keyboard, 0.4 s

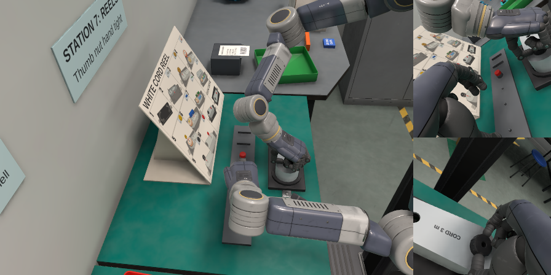R 195 736 645, 1 100 0, 97 -1 -25, 16, tips 18 25 107, 17 67 108, 6 44 74, -10 40 66, -22 39 60. L 62 672 521, 0 94 34, -1 34 -94, 65, tips 15 -7 125, 24 -87 126, 7 -86 125, -10 -40 66, -21 -39 60. Base. Camera 794, -4 69 73, 100 6 0

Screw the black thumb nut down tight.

R> a1 f1 w1 e23 x1 thumb 0 0 -1 index 0 1 -1 middle 0 0 -3 ring 0 0 -2 little 0 1 -2
